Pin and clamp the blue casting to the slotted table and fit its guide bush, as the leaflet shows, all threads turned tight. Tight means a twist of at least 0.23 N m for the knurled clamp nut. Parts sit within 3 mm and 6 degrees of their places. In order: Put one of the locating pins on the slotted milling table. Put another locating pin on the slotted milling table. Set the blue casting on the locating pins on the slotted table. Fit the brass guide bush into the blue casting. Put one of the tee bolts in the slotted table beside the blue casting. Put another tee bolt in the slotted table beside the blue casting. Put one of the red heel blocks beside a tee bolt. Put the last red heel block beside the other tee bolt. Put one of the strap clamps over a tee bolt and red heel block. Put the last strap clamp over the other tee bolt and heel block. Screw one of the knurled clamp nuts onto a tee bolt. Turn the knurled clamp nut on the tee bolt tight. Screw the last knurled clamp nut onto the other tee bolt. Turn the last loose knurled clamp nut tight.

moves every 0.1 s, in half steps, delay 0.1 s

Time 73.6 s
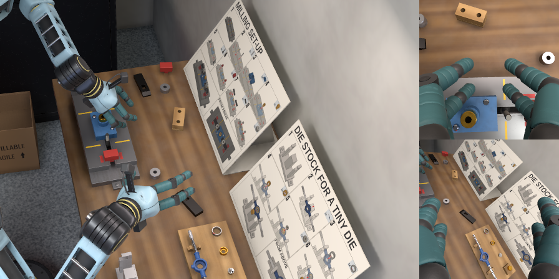C550 R503794469541540582588461475112t519434631i519566631m481566631r481434631e441837412 L477850569557581515526500403036t519526631i519474631m481474631r481526631e401791619

L525498628499506502500
L524498630498506503500
L524498630498506503500e454486510
L524498630501508503500
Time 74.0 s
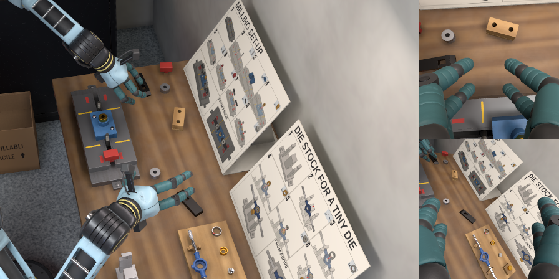C550 R503794469541540582588461475112t519434631i519566631m481566631r481434631e441837412 L481850591555582512522500402036t519526631i519474631m481474631r481526631e388790623

L525498628501506503500
L526500626501506503500
L528502626501506503500
L529508624501506503500
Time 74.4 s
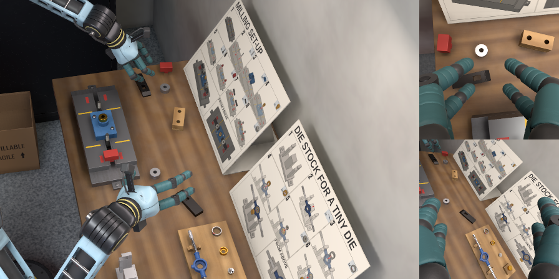C550 R503794469541540582588461475112t519434631i519566631m481566631r481434631e441837412 L487851616554584509517500402036t519526631i519474631m481474631r481526631e384788624

L534518620502506501500
L539528611500504500500
L543540585500504500500
L542550559
